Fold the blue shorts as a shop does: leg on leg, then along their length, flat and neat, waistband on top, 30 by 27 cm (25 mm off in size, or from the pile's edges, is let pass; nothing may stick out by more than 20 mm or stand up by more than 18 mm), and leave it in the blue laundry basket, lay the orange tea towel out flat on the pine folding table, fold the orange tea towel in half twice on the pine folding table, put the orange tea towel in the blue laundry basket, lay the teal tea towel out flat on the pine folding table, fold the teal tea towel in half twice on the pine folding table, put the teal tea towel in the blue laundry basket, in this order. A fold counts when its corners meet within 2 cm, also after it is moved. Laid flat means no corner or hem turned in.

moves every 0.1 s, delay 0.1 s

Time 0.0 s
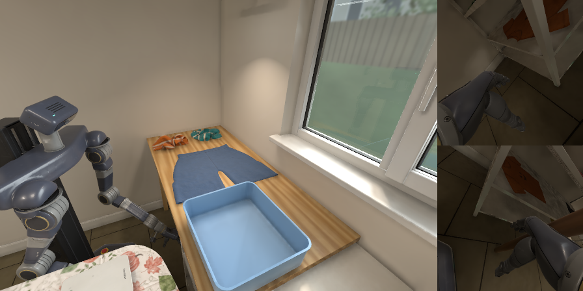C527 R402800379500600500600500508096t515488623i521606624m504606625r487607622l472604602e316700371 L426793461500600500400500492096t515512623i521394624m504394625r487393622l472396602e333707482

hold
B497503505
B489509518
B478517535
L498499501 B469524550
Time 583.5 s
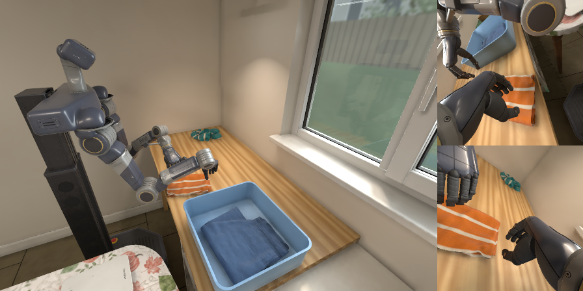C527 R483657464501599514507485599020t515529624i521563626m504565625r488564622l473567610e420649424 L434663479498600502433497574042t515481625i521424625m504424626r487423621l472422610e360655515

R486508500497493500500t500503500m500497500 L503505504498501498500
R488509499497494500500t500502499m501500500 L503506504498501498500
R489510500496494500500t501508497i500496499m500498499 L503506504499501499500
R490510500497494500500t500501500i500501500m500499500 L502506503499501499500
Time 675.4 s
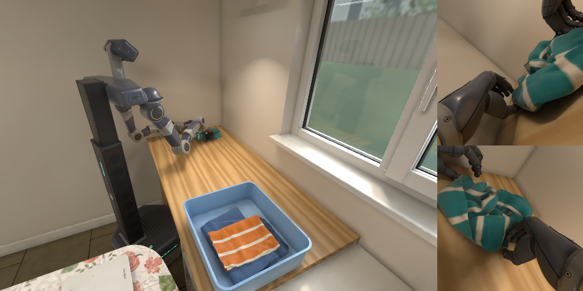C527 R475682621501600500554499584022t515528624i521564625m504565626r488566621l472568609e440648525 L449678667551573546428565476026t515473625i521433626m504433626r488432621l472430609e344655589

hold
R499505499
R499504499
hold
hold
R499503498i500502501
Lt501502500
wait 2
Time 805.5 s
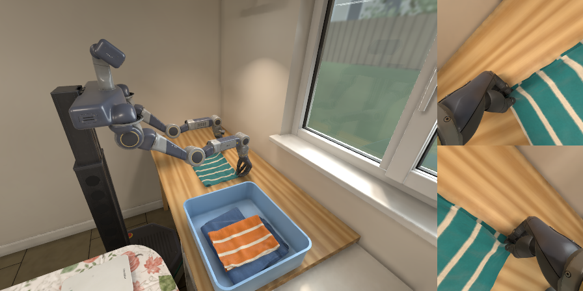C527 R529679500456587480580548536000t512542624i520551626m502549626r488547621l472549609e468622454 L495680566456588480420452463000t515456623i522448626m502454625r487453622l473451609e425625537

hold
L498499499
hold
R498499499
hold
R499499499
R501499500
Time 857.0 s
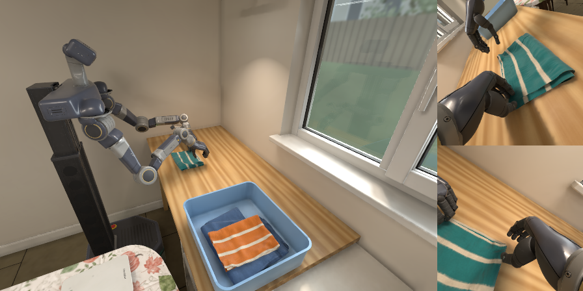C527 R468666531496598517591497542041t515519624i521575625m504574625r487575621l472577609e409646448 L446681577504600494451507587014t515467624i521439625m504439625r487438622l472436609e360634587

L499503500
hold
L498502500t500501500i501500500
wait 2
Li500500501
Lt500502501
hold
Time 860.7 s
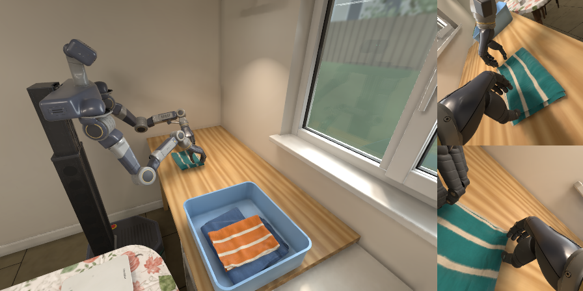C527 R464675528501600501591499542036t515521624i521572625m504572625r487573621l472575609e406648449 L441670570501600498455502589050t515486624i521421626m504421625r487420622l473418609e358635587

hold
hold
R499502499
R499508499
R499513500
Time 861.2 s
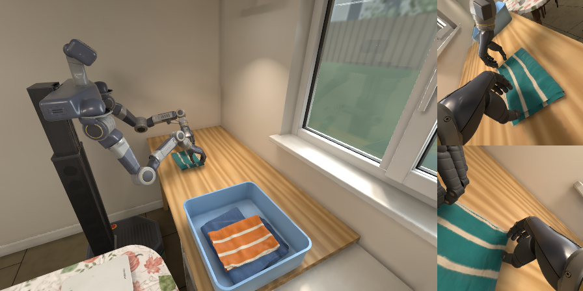C527 R464676528501600501591498541036t515521624i521572625m504572625r487573621l472575609e405648449 L441669570501600499455502589050t515486624i521421626m504421625r487420622l473418609e358635587

R499514500
R499512499
R499507499
R499504499
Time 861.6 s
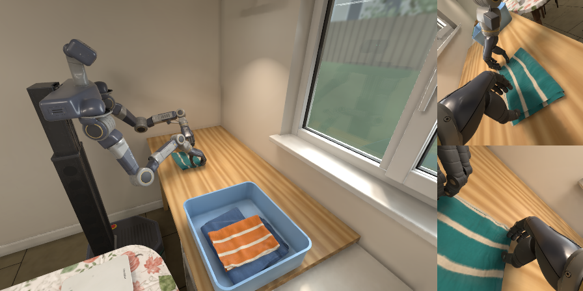C527 R464681528502600501591498542036t515521624i521572625m504572625r487573621l472575609e403649449 L440669570501600499455502589050t515486624i521421626m504421625r487420622l473418609e358635587

R499504499t500500501
Ri500501500
hold
Ri500501501
hold
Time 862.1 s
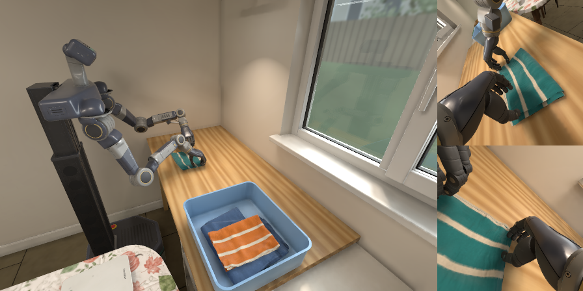C527 R464681528502600501591498542035t515522625i521572625m504572625r487573621l472575609e404649449 L440669570501600499455502589050t515486624i521421626m504421625r487420622l473418609e358635587

hold
Rt501499500i501502500
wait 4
R499503499
Ri500503501
hold
hold
R499492499t500490500i500512500m500509500r500509500l501506500
R499485499500500500500t500478500i499524499m500516501r500517500l501513500
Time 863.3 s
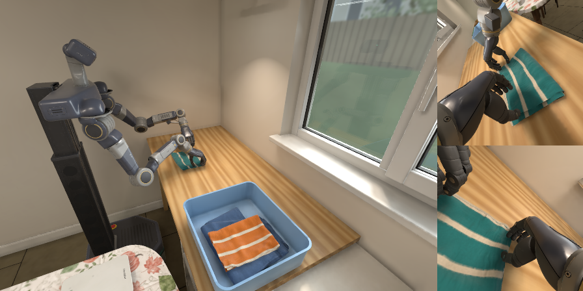C527 R464680528501600501591499541040t515520624i521575626m504573625r487574621l472576609e404649449 L440669570501600499455502589050t515486624i521421626m504421625r487420622l473418609e358635587

R498480496502499499500t500481500i499519499m500516501r500514500l501513500
R496477492505497498500t500491500i500507500m500510500r500509500
R493476482507496498500i500498500l500502500
R489477472508496497500l499502499
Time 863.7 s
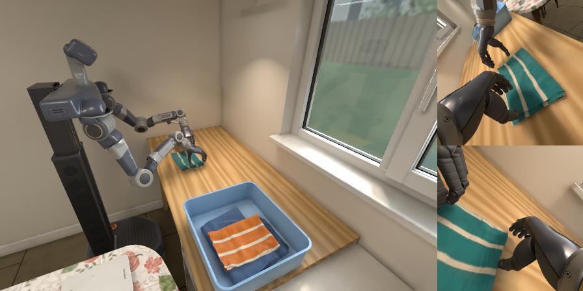C527 R462671525504600507589494545073t515503625i521591625m504589625r487589622l473590609e400651446 L441669570501600499455502589050t515486624i521421626m504421625r487420622l473418609e358635587

R485481466509496497500t500501500i500498500
R482485464510495497500
R480490468509495497500
R479495473508496498500
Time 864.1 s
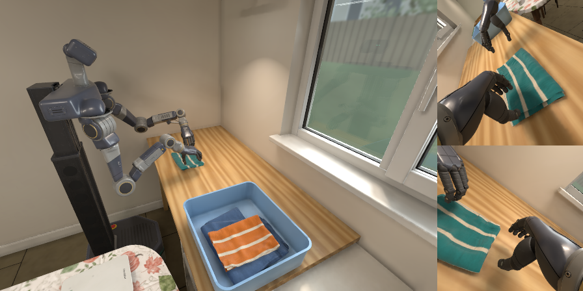C527 R455664510508597522585482549071t515504625i521589625m504590625r487590622l473588610e376657443 L440669570501600499455502589050t515486624i521421626m504421625r487420622l473418609e358635587

R476497476507497499500
R474498477506497500500
R473499479505496500500
R474500482505497500500
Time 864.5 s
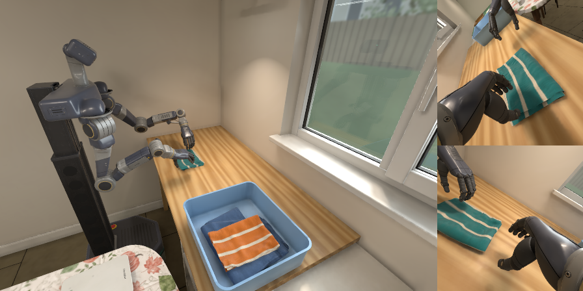C527 R444662501508594532583476551071t515504625i521589625m504590625r487590622l473588610e352655454 L440669570501600499455502589050t515486624i521421626m504421625r487420622l473418609e358635587

R476500485504497500500e466487523
R479500488503498499500e474488519
R488500493502499500500e486493509
Re498499501
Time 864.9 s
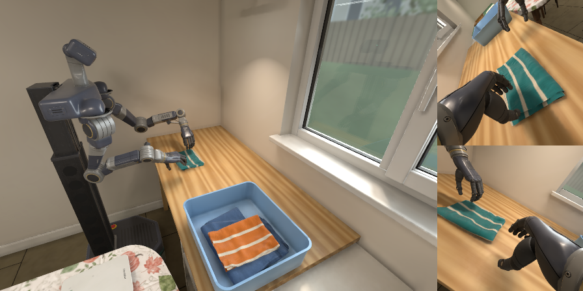C527 R435662497508592537581472551071t515504625i521589625m504590625r487590622l473588610e340650463 L440669570501600499455502589050t515486624i521421626m504421625r487420622l473418609e358635587

R499500499 L500499499
hold
L499499498t500504500i500496500m500496500r500496500l500496500
L499499489t500510500i500490500m500490500r500490500l500490500
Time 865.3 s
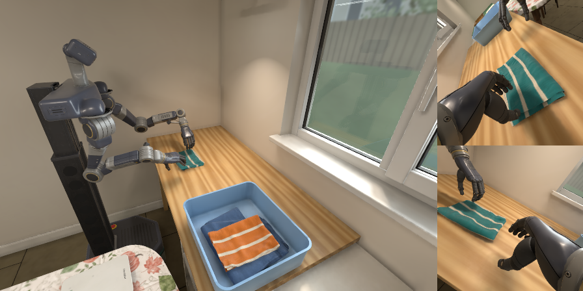C527 R435662497507592537581473551071t515504625i521589625m504590625r487590622l473588610e340650463 L441669570501600499455502589050t515486624i521421626m504420625r487420622l473418609e358635587

L499500480
L499501477
R500500499 L499502478
L499503480
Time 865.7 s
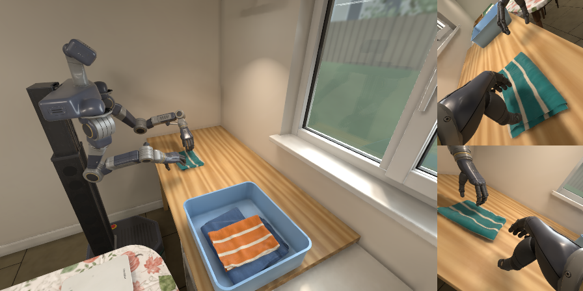C527 R435662497507593537581473552071t515504625i521589625m504590625r487590622l473588610e340650462 L440670561501600499455502589070t515495624i521411626m504411625r487410622l473410609e358638584

L499504483
L498504486
L497506487
L497511489
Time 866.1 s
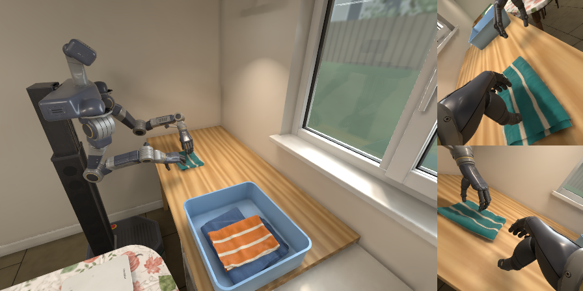C527 R436663497507593537581473552071t515504625i521589625m504590625r487590622l473588610e340650462 L440672555501600499455502589070t515496624i521411626m504411625r487410622l473410609e357640582

L498515492
L498510495
hold
L499500500
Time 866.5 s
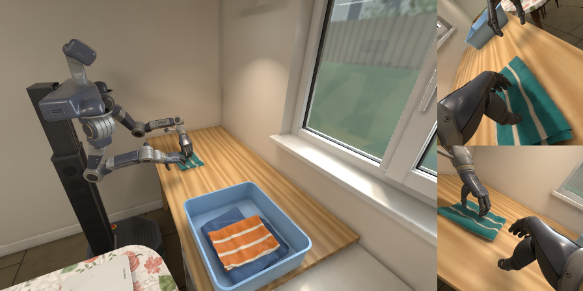C527 R436663497507593537581473552071t515504625i521589625m504590625r487590622l473588610e340650462 L439677552501600499455502589070t515496624i521411626m504411625r487410622l473410609e356641580

hold
hold
Re500499506
Re500498514
Re500497517
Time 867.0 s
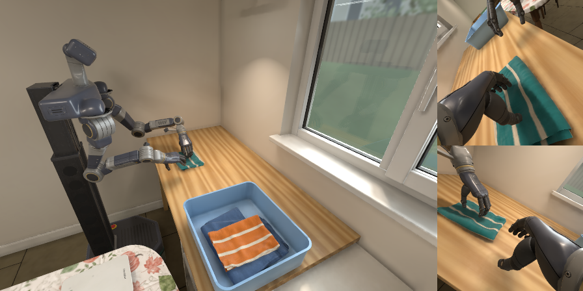C527 R436663497507593537581473552071t515504625i521589625m504590625r487590622l473588610e340649465 L439677552501600499455502589070t515496624i521411626m504411625r487410622l473410609e356641580

Re501496517
Re501495518
R497500493502501498500 L499500499
R494500484505502497500e489489519 L499501499
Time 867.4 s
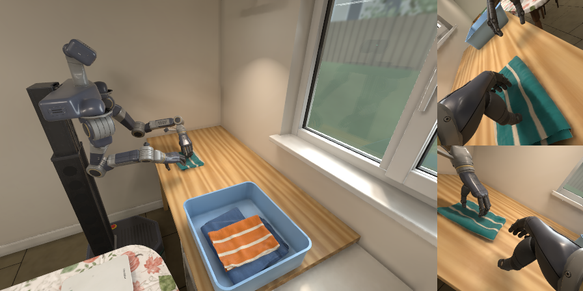C527 R435662496508592538581472551071t515504625i521589625m504590625r487590622l473588610e339647473 L439677553501600499455502589070t515496624i521411626m504411625r487410622l473410609e355642580

R491500479507504496500 L499502499
R491500477508505495500 L500503499
R491500477508504495500 L500503499
R492501478507504496500 L499503499
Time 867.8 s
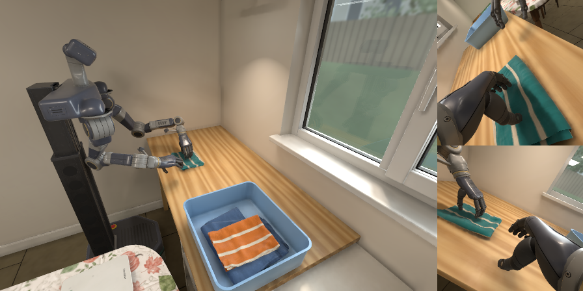C527 R432662488517587547582461543071t515504625i521589625m504590625r487590622l473588610e335641481 L439678552501600499455502589070t515496624i521411626m504411625r487410622l473410609e355642580

R494501484505503498500 L499502499
R497500492
hold
R499500500500500500500
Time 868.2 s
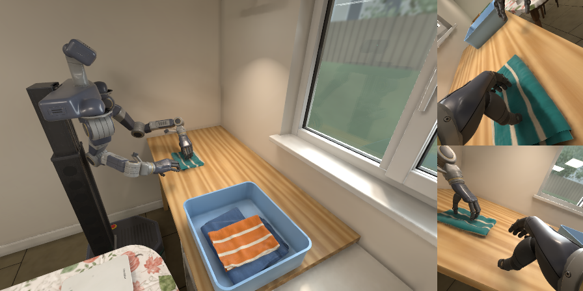C527 R430662482521583551582457538071t515504625i521589625m504590625r487590622l473588610e335640483 L439679552501600499455502589070t515496624i521411626m504411625r487410622l473410609e355642580

R499500500
hold
L499501499
L499504499
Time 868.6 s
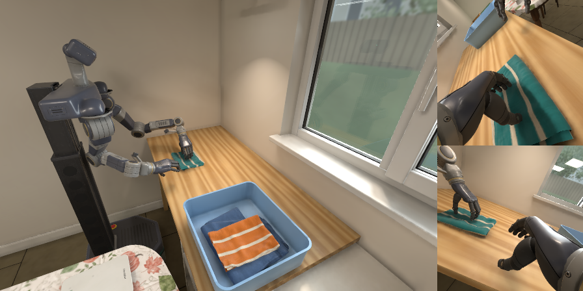C527 R430662483521583551582457537071t515504625i521589625m504590625r487590622l473588610e335640483 L439679552501600499455502589070t515496624i521411626m504411625r487410622l473410609e355642580

L500506499
L500504499
L499503500
L499503500
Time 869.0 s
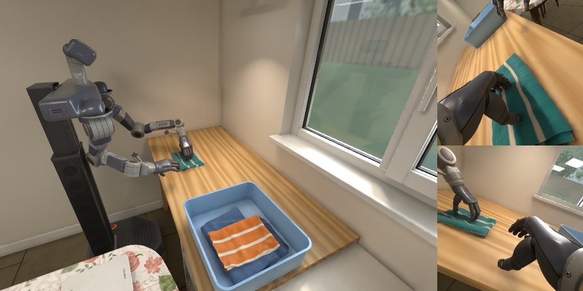C527 R430662483521583551582457538071t515504625i521589625m504590625r487590622l473588610e335640483 L439681552501600499455502589070t515496624i521411626m504411625r487410622l473410609e355642579

L499503499
hold
L499502500
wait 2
L499501500500499501500
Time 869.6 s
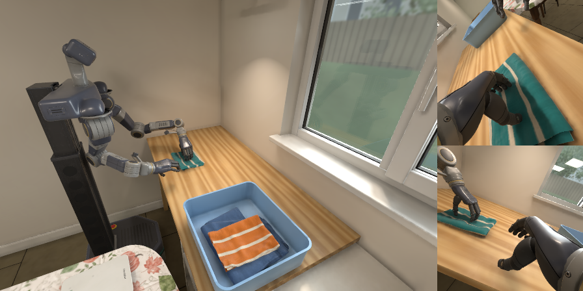C527 R430662483521583551582457538071t515504625i521589625m504590625r487590622l473588610e335640483 L439681552501600499455502589070t515496624i521411626m504411625r487410622l473410609e355642579

L499501500500495500500
L499502499500492500500
L499501499499490500500
L499501499499489500500
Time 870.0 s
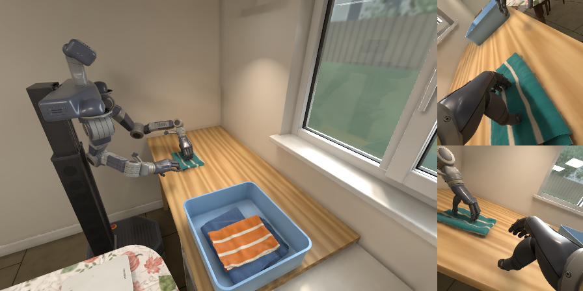C527 R430662483521583551582457538071t515504625i521589625m504590625r487590622l473588610e335640483 L439681552501600499448501586070t514496624i521411626m504410625r487410622l473410609e353644578

L498502499500489500500t503500501
L498502498500490500500
L499502498500490500500
L499502498500489500500t504499500
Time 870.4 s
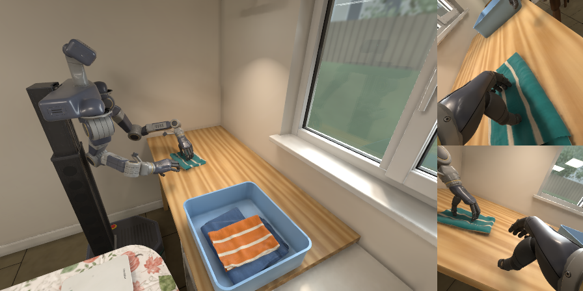C527 R430662483521583551582457538071t515504625i521589625m504590625r487590622l473588610e335640483 L439681552501600499436502577071t513497625i521411626m504410625r487410622l473410609e349647575

L498502498500489501500t503497500i500501500m500501500r500506500l500504500
L498502498499490500500t502493500i500504500m500502500l500504500
L499502498499490500500t502489500i500506500m500504500
L499502498500489500500t502492500r500503500l499500499
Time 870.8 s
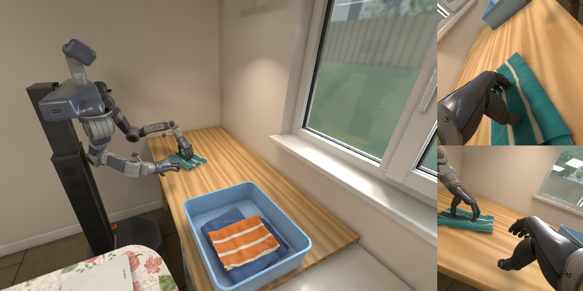C527 R430662483521583551582457538071t515504625i521589625m504590625r487590622l473588610e335640483 L439681551501600499425502566067t513495624i521413626m504412625r487415622l474416611e346649573

L499503497500489500500m500503500r500503500l499500498
L498503497500490500500i500503500m500504500r500505500l499502498
L498502497500490500500t502498500r500505500
L499502497499489500500t502499500r500504500l499502499
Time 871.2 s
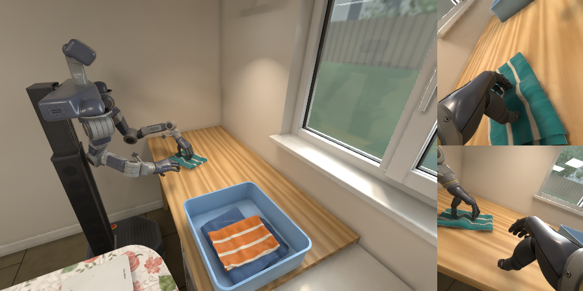C527 R430662483521583551582457538071t515504625i521589625m504590625r487590622l473588610e335640483 L439681551502600500416501554058t513489624i521417625m504415625r487419622l473419609e343651570

L499502497499489500500m500503500r500503500l500502500
L498503497500490500500i500501500l500502500
L498503497500490500500r500502500
L498502496500489500500i500501500m500502500l500501500
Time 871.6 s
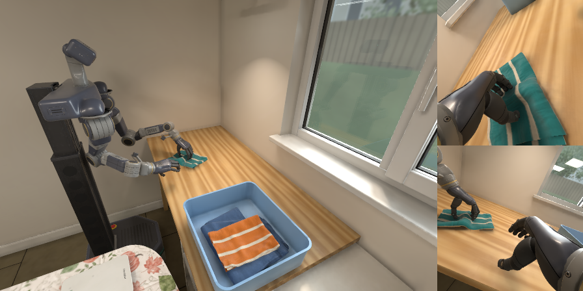C527 R430662483521583551582457538071t515504625i521589625m504590625r487590622l473588610e335640483 L439681550502600500408502540055t513488624i521419625m504417625r487423622l473422609e341652566

L498502496500489500500r500502500l500501500
L497503496500490500500m500502500
L497503496500490501500l500501500
L497502495499489501500m500502500l500501500
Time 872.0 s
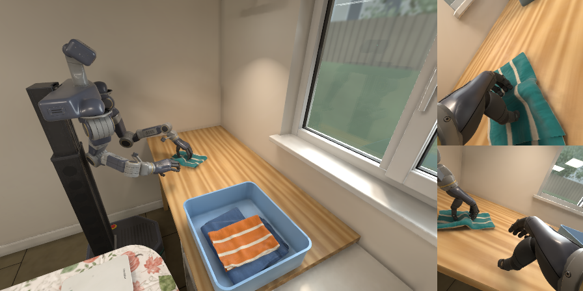C527 R430662483521583551582457538071t515504625i521589625m504590625r487590622l473588610e335640483 L438681549502600500403502525054t512488624i521420625m504418625r487425622l473422609e339654563

L497503495499489500500r500501500
L496503495500490500500
L496503494500490500500
L496503493500490500500t503499500i500501500m500502500l500501500
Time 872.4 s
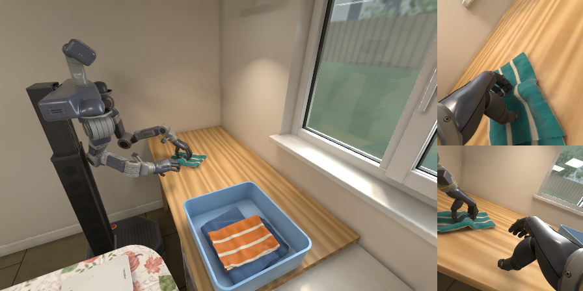C527 R430662483521583551582457538071t515504625i521589625m504590625r487590622l473588610e335640483 L438681547502600500401502510053t512488624i521420625m504419625r487426622l473423609e338655560

L495503493500490501500
L495503493500489501500
L495503493499489500500r500501500
L494503493499490500500
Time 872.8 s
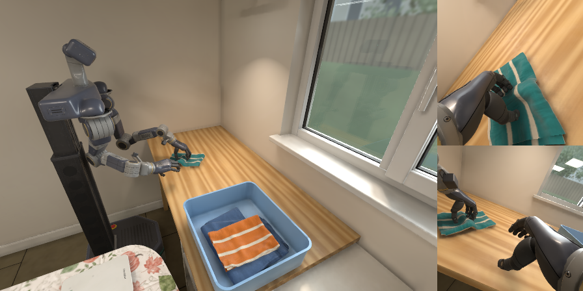C527 R430662483521583551582457538071t515504625i521589625m504590625r487590622l473588610e335640483 L436681545502600501400502494052t513487624i521421625m504420625r487426622l473424609e336655558

L494503493500490500500m500502500l500501500
L494503492500490501500i500501500
L493503491500490501500
L492503491500489500500t502500501
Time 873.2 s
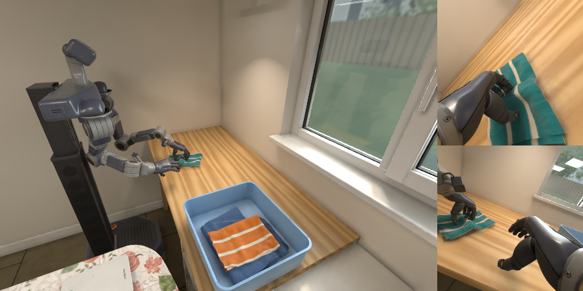C527 R430662483521583551582457538071t515504625i521589625m504590625r487590622l473588610e335640483 L434681542502600501402502480051t513486624i521421625m504420625r487427622l472425609e336656556

L490503490500489500500
L489503489500490501500i500501500r500501500
L489503488499490501500t502501500i500502500m500502500l500501500
L489503489499491500500
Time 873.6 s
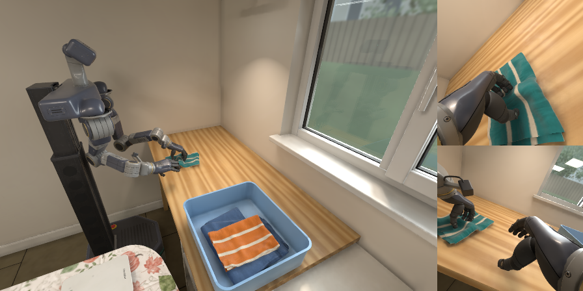C527 R430662483521583551582457538071t515504625i521589625m504590625r487590622l473588610e335640483 L431681539502600501406502465048t513484624i521421625m504421625r487427622l472425609e335656554

L492503492500494500500r500501500
Lm500502500r500501500l500501500
Lt501501501
L499503499i500502500
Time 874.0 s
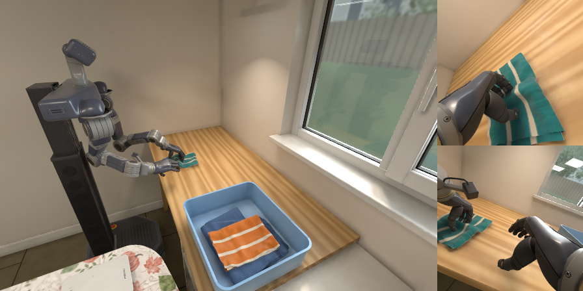C527 R430662483521583551582457538071t515504625i521589625m504590625r487590622l473588610e335640483 L429681537502600501409502458046t514483624i521422625m504422625r487428622l472426609e335656554

L498503499i500501500
L495503497500499500500t502505500i500497500m500497500r500495500l500497501
L493503495500497500500t502510500i500491500m500491500r500487500l500487501
L492503494500496500500t501514500i500488500m500488500r500486501l501485500
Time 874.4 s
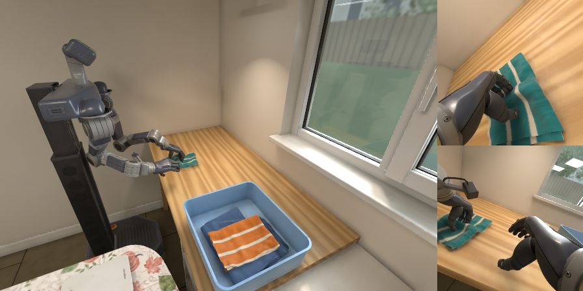C527 R430662483521583551582457538071t515504625i521589625m504590625r487590622l473588610e335640483 L428681536502600501410502457047t514483624i521421625m504421625r487426622l472424610e334656553

L491503494500496500500t501513500i500489500m500489500r500486500
L491503494500496500500t502512500i500493500m499492500l500493498
L492503494500496500500t502510500i500498500m499495500
L492503494t503509500
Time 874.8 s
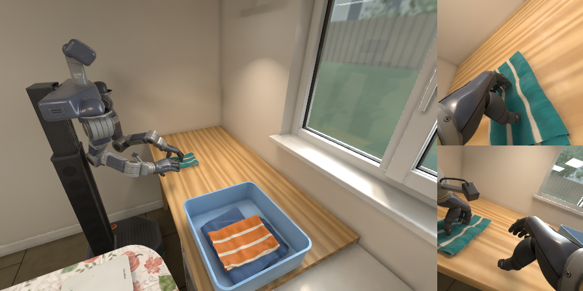C527 R430662483521583551582457538071t515504625i521589625m504590625r487590622l473588610e335640483 L425681534502600501412502452071t514494624i521409626m504409625r487410622l473409609e333657552

L492503494i500501500m500498500
L491503494t503506499m500499500
L491503494500499500500t501497500i500501500m500501500r500504500l500504501
L491503494t500491500i500503500m500503500
